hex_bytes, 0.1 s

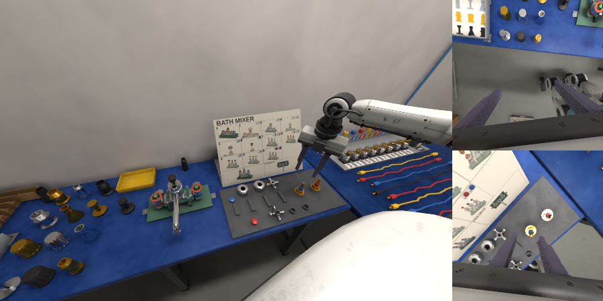R 309 431 397, 0 100 0, 79 0 -61, 51. L -436 261 -48, 0 100 0, 87 0 50, 128. Base. Head -30 40. Camera 572, 0 64 77, 100 0 0

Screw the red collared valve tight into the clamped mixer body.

8B08A981D7F5806851994800800800800800800000800800800800800
